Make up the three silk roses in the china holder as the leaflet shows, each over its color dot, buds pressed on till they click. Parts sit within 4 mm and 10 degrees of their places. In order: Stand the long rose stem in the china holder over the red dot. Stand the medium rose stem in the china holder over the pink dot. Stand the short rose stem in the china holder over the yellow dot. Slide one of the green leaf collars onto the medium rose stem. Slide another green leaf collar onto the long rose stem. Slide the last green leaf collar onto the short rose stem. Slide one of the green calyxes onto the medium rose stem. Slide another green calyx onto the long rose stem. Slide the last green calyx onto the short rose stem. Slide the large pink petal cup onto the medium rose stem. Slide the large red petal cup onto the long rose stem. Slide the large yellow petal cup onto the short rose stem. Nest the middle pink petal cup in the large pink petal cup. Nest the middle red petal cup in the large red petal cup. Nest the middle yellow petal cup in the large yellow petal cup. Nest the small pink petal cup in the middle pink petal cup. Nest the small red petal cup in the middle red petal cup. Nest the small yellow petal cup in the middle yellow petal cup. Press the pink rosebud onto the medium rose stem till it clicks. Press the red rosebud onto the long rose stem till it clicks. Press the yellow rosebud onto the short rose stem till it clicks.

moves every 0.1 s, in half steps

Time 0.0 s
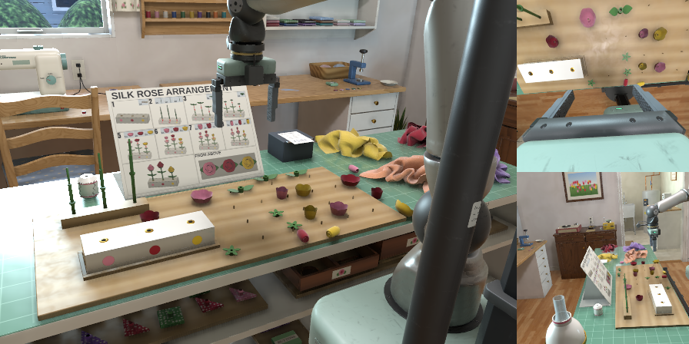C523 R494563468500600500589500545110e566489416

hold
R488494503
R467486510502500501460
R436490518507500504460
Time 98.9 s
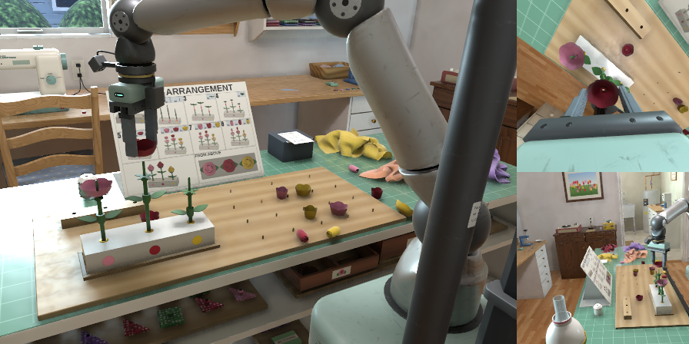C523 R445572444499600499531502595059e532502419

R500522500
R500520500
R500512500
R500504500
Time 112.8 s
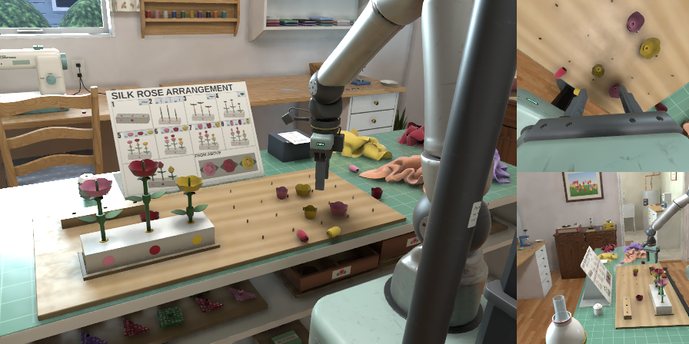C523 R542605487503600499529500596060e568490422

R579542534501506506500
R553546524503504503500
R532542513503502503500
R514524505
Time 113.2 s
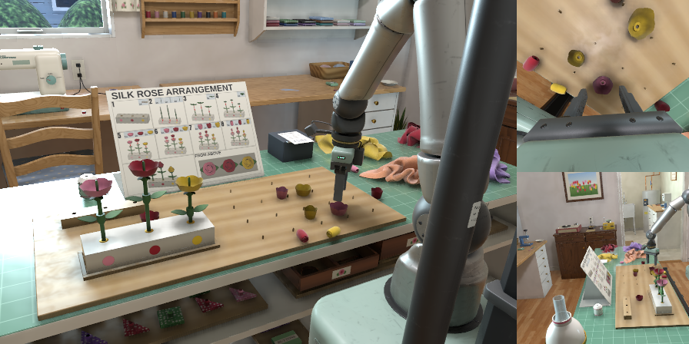C523 R553615491500600500531500595060e567491429

hold
R498500500
hold
hold
hold
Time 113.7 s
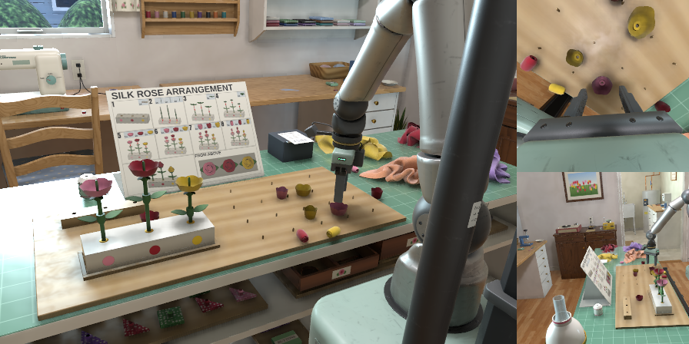C523 R553615491500600500531500595060e567492430

R500522500
R500542498e476510527
R500540498
R500528498500500500497
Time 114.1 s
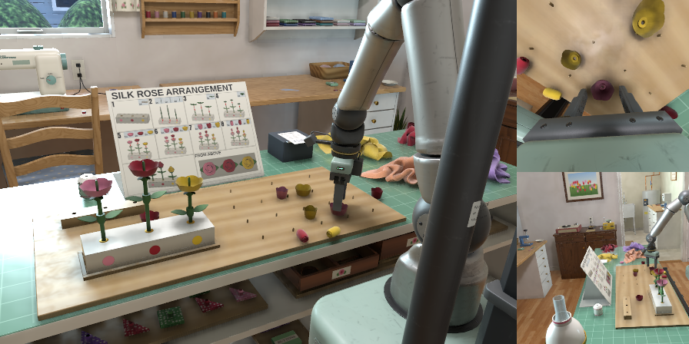C523 R553621491500600500531500595060e563493434

R502514500
R500504500
R500500500500500500497
hold
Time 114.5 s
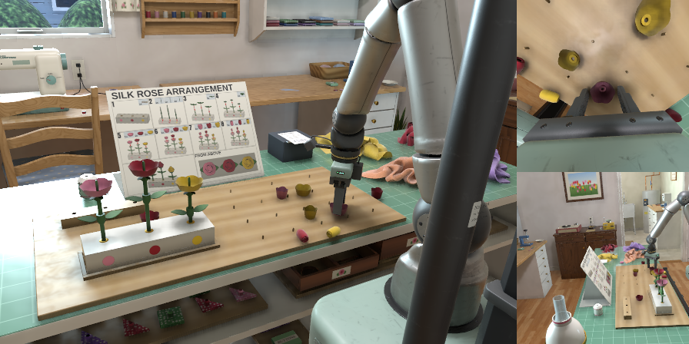C523 R553623491500600500531500595054e563494435

R500500500500500500497
hold
R500500500500500500497
hold
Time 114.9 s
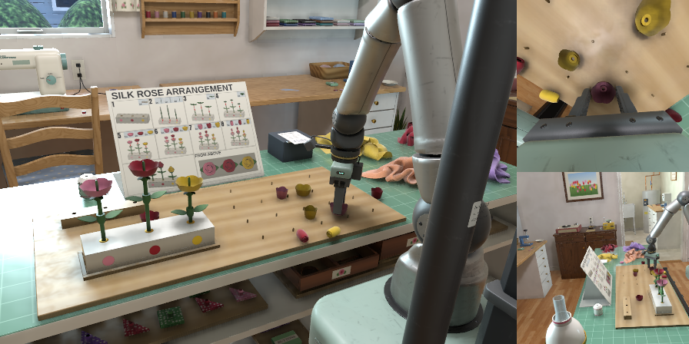C523 R553623491500600500531500595048e563494435

R500500500500500500497
hold
hold
R500496500
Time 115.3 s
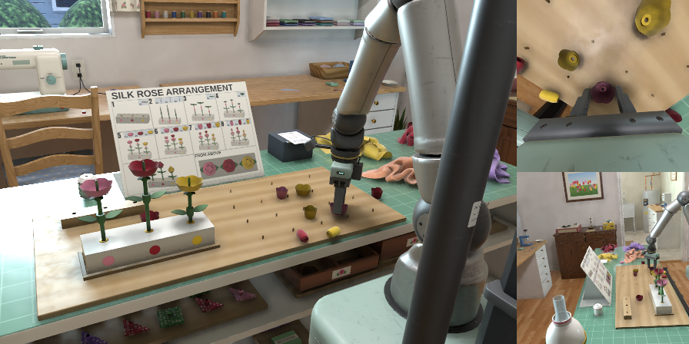C523 R553623491500600500531500595046e563494435

R500474500
R496446499500502500500
R486418493
R472402488500504500500
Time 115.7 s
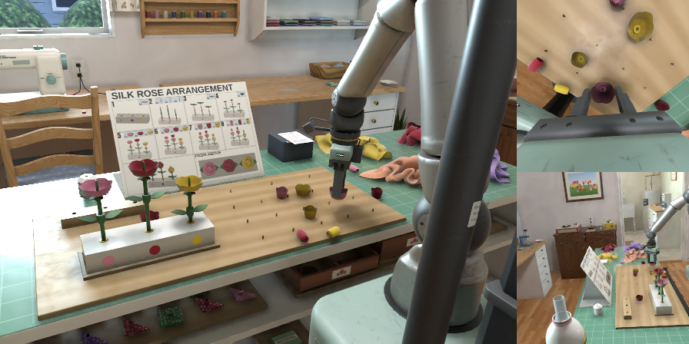C523 R550609490500600500532500595046e567491427

R452402479500506500500
R430412468500506500500
R412428460500506498500
R403442456498506499500
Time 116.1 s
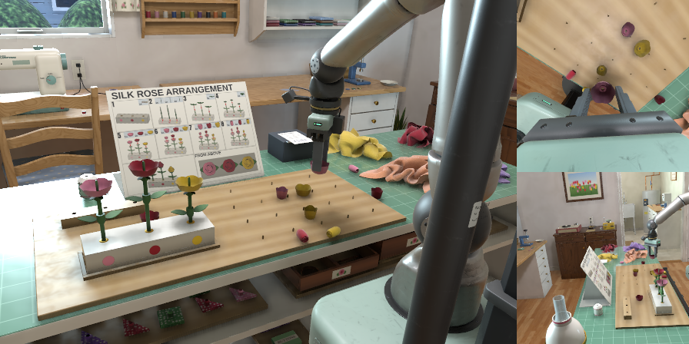C523 R534591483500600501537499593046e574488415

R394454454498506500500
R393464452500508502500
R391470451500508500500
R389470451498506500500
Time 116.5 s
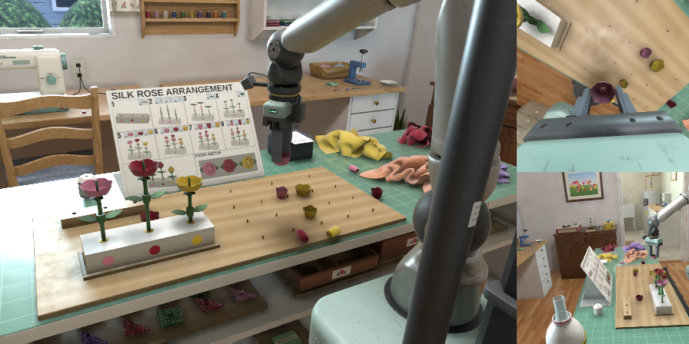C523 R510583472501600500542499591046e571488414

R389470453498506500500
R391472453500508502500
R391472451500508502500
R391472451498506500500
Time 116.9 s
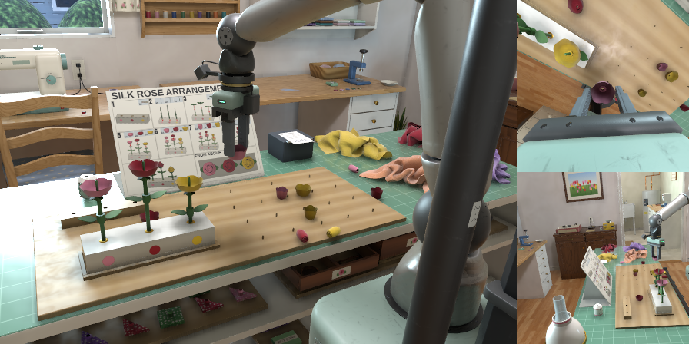C523 R486576461500600500547500588046e562490416

R391472453498506500500
R391472453500506502500
R391470451500506502500
R389472453500508500500
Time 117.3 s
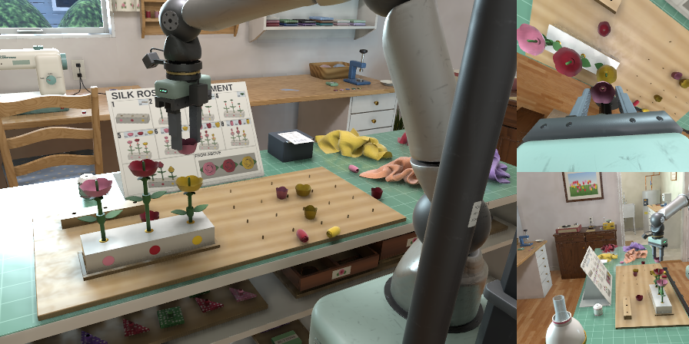C523 R462570451500600500551500586046e547494419

R391476453500508500500e419534499
R393478452500506502500
R398486455500506502500
R405496460500506500500
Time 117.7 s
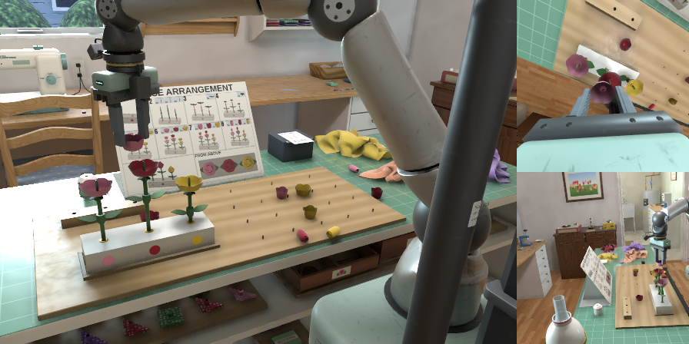C523 R439566441500600500556500583046e529503419

R414514462500506500500
R426530467
R452542481499504502500
R477546491
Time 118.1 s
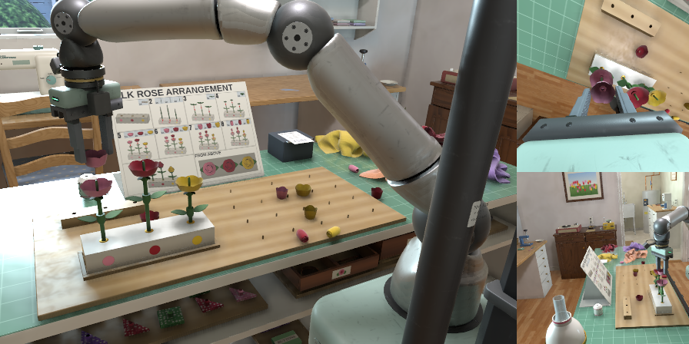C523 R426573434500600500559500581046e515514419

R493528498
hold
hold
hold
R502512501
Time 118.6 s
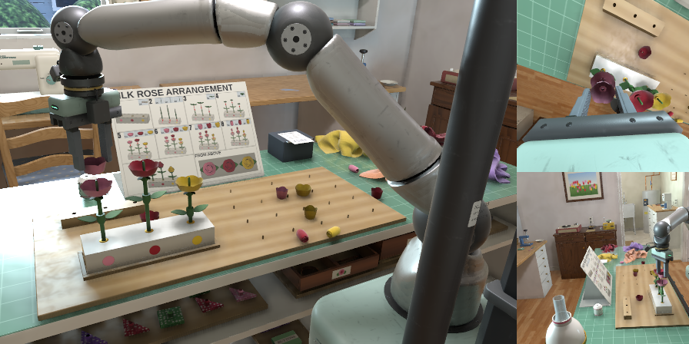C523 R425575434500600500559500581046e514515419

R502522501
R500522500
R500518500
R500510500
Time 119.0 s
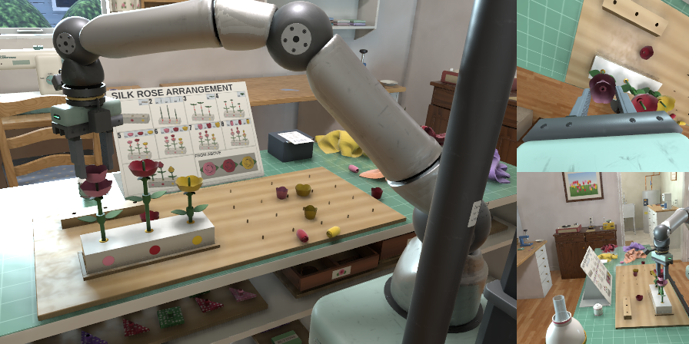C523 R425579434500600500559500581046e514514419

hold
hold
R500514500
R500526498
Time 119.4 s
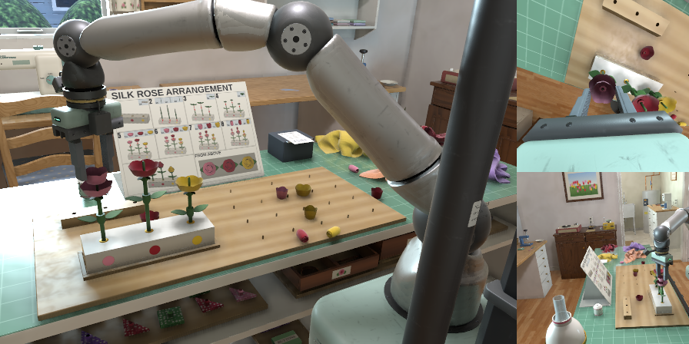C523 R425581434500600500559500581046e514515419

R500524498
R502512500
hold
R500500500500500500510
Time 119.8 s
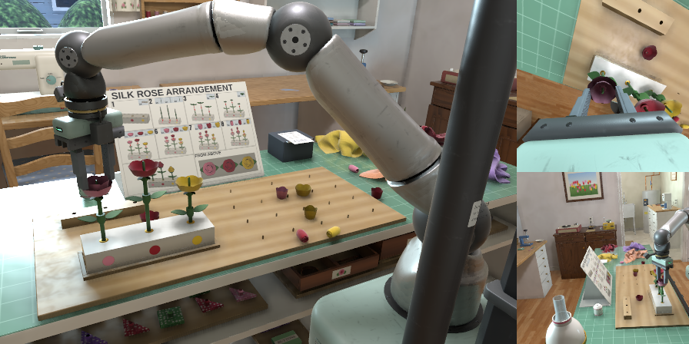C523 R426584434500600500559500581046e514515419

hold
hold
hold
R500496502
R501472506500498500500
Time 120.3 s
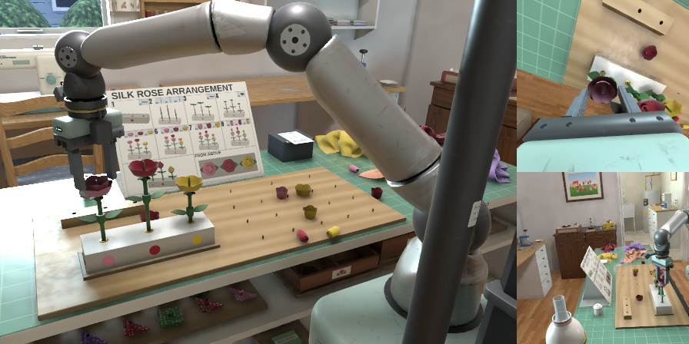C523 R425584434500600500559500581056e514515419

R506450515500494500503
R515456544500486500500
R526474578500478500500
R536492604500468500500
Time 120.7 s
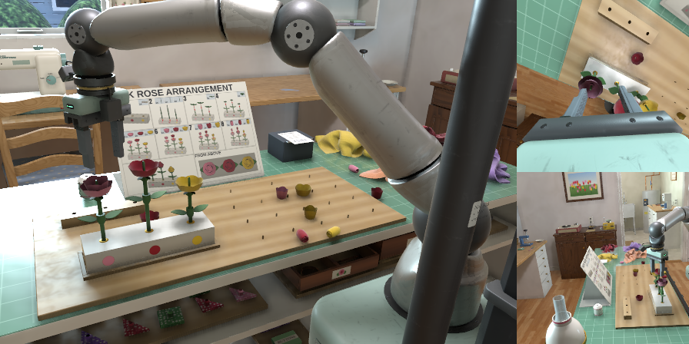C523 R429576444500600500550500587059e517513423

R540506612500462500500
R533520599500464500500
R527534582502468500500
R520558557502472500500
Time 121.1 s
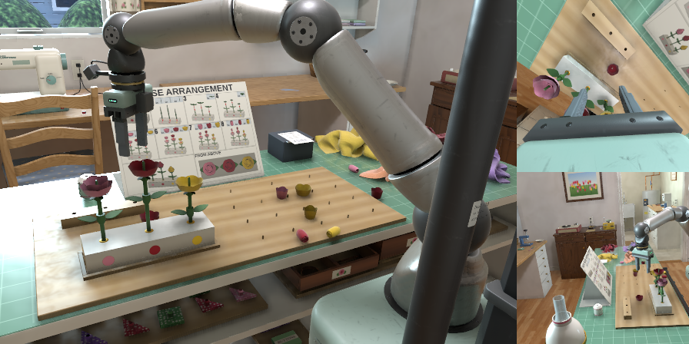C523 R436580466500600500525500597059e520514433

R514582538500476500500
R508592523500482500500
R505590513500488500500
R501584506500492500500
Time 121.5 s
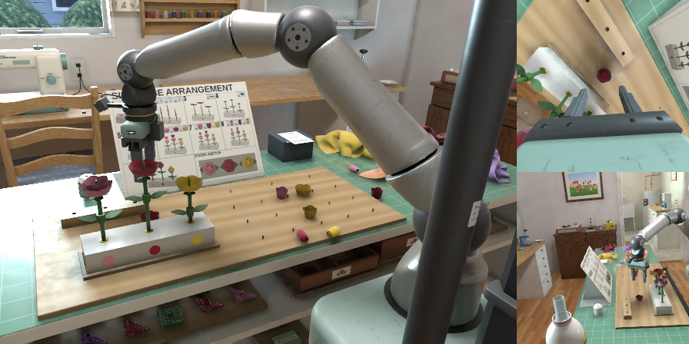C523 R438598472500600500510500599059e519517438

R501580504500492500500
R500568502500494500500
R502554500500496500500
R500528500
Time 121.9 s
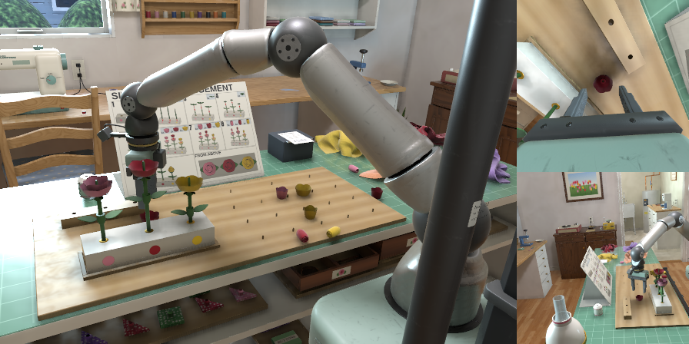C523 R438612472501600499506500600059e516521440

R500510500
hold
hold
R500520500
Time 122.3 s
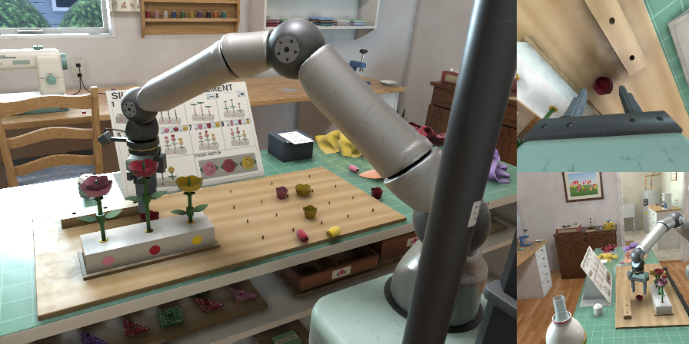C523 R438615472500600500506500600059e516522441

R500540502
R500542502
R502528500500500502497
R502514500
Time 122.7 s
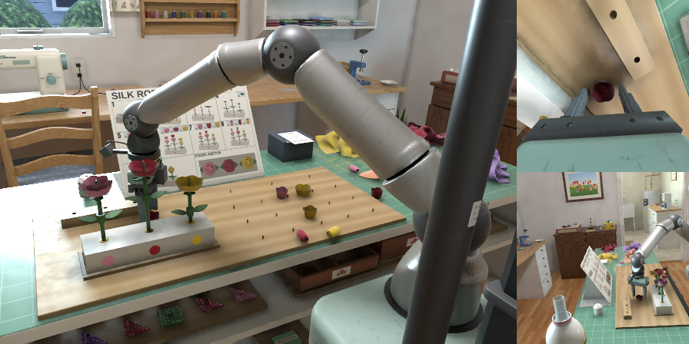C523 R439623472500600500506500600056e514524442

R500504500500500500497
hold
R500500500500500500497
hold
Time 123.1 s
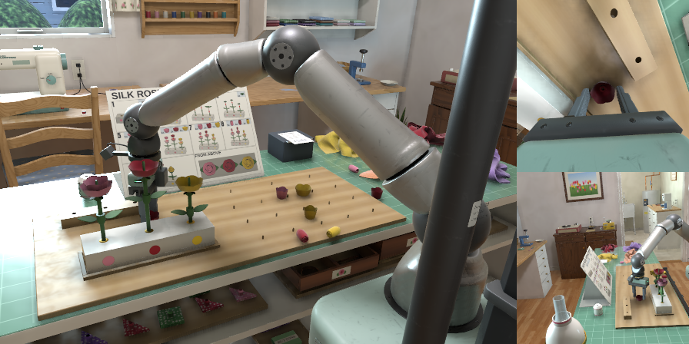C523 R439623472500600500506500600050e514524442

R500500500500500500497
hold
R500500500500500500497
hold
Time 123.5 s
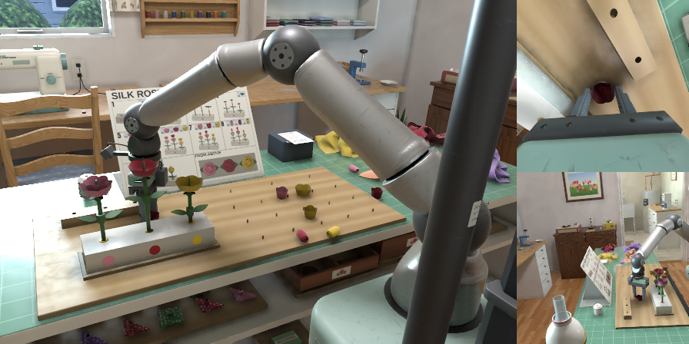C523 R439623472500600500506500600046e514524442

R500496500
R500476500
R500450500500502500500
R500422500500508500500
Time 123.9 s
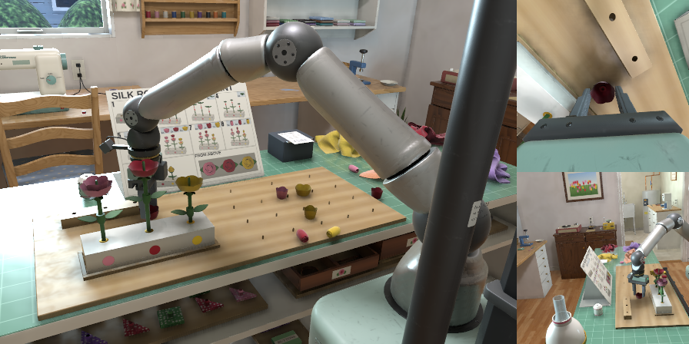C523 R439620472500600500506500600046e515522441

R500402498500512500500
R500390498500514500500
R501388496500516500500
R502386493500518500500
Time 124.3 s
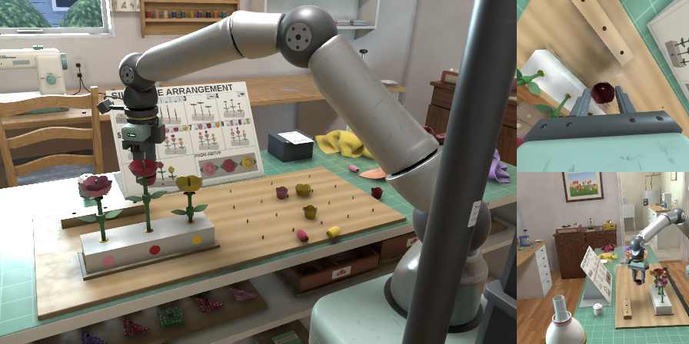C523 R439595472499600500517500599046e520515437

R501386489500522498500
R502392485500526498500
R505402478500530500500
R509430469500536500500
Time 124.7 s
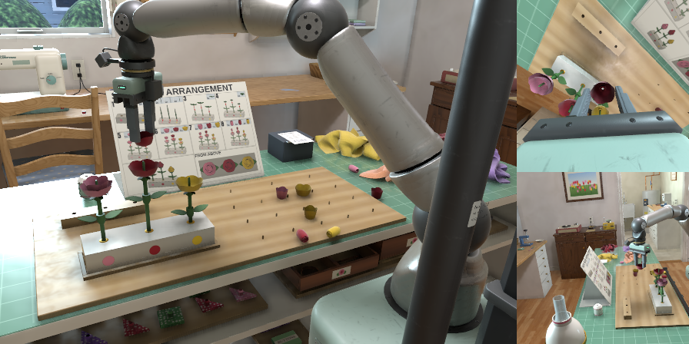C523 R439571468500600500536500593046e523511433

R510458458500542498500
R514476439500548498500
R518482421500552500500
R520492421500546500500
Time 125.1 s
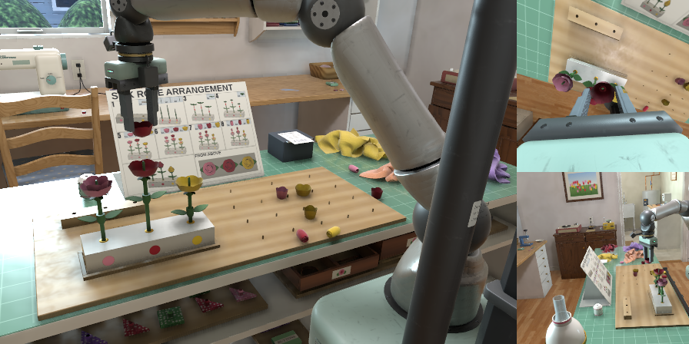C523 R443563455500600500566500575046e528505425

R518506430500534500500
R511524454500522500500
R505534478500512500500
R501524496500506500500
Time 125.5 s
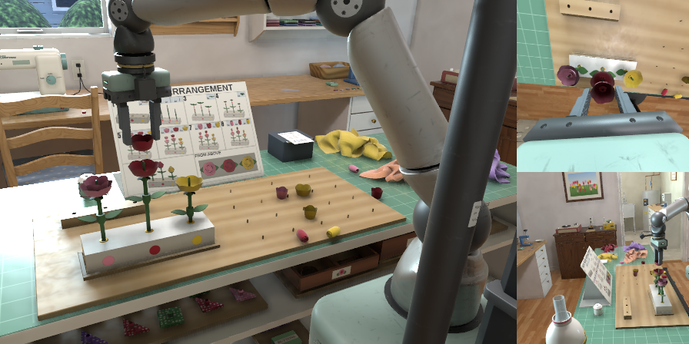C523 R445568445500600500579500561046e532501419

hold
hold
R500502500
hold
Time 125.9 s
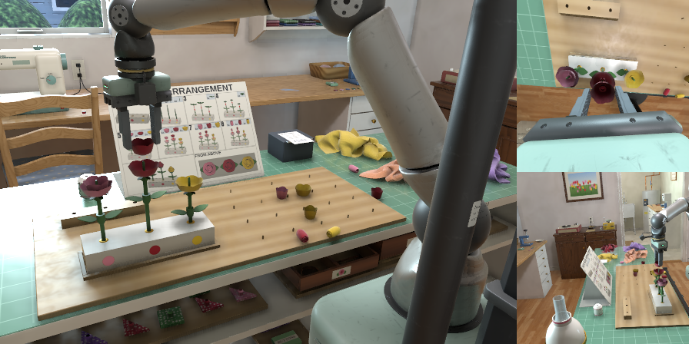C523 R445569445500600500580500560046e532501419

R500510500
R500520500
R500524500
R500520500
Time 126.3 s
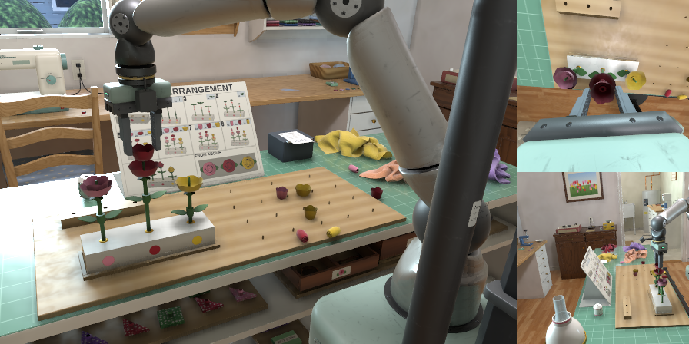C523 R445572445500600500580500560046e532502419

hold
R500504500
R500500500
hold
R500502500
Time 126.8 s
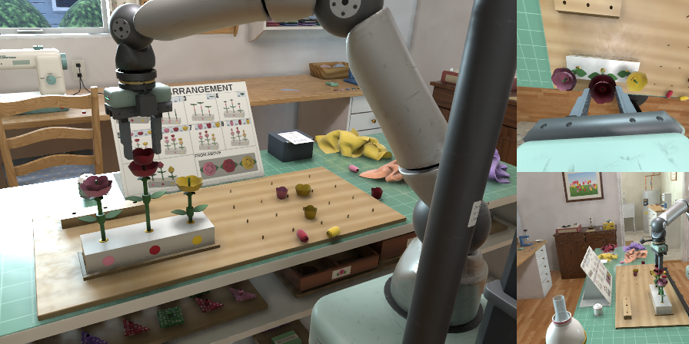C523 R445574445500600500580500560046e531502420

R500512500
R500524500
R500522500
R500512500
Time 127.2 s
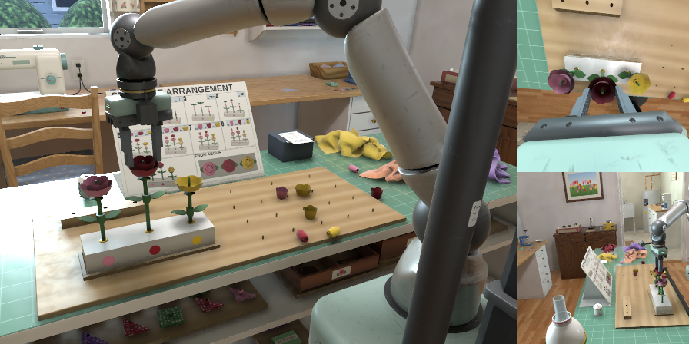C523 R445578445500600500580500560046e531502420

R500504500
R500502500500500500510
hold
hold
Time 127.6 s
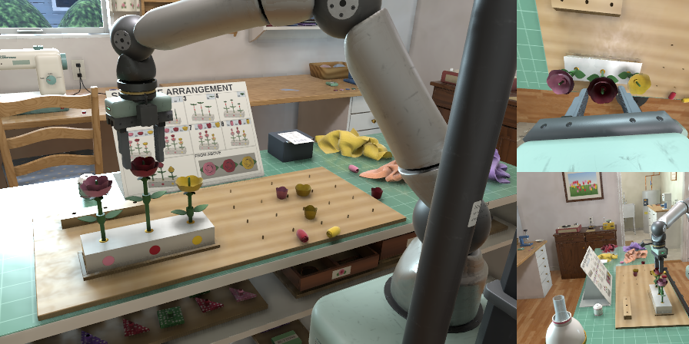C523 R445578445500600500580500560056e531502420

hold
R500496500
R503478503
R510462508
R533470527500502500500
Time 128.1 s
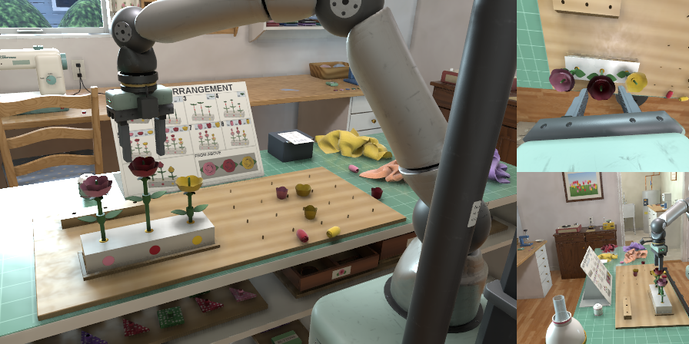C523 R446575445500600500580500560056e532501420

R557488548500504500500
R578504563500504500500
R585518569500504500503
R588526573500506498500
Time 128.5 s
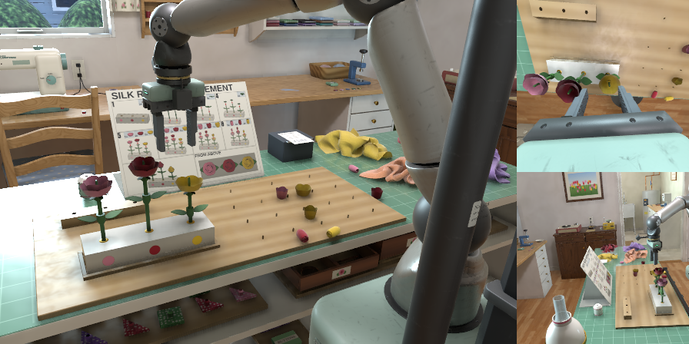C523 R462574458499600501582500558058e543496421

R588530573500506498500
R588532573500504500500
R590532572500504500500
R588532571500504500500
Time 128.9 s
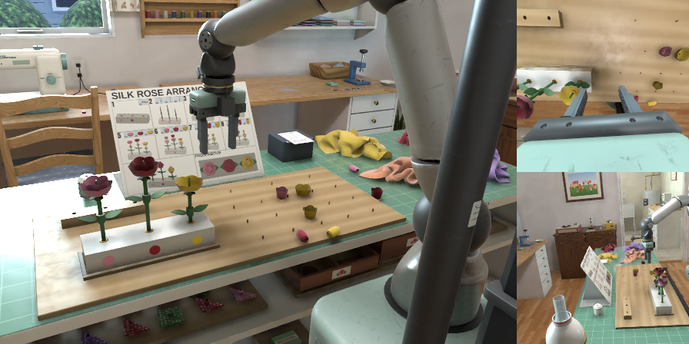C523 R481581474500600500584500555059e551494424

R588532571500506500500
R588530571e513500511
R588530573500504500500
R586532571502506500500
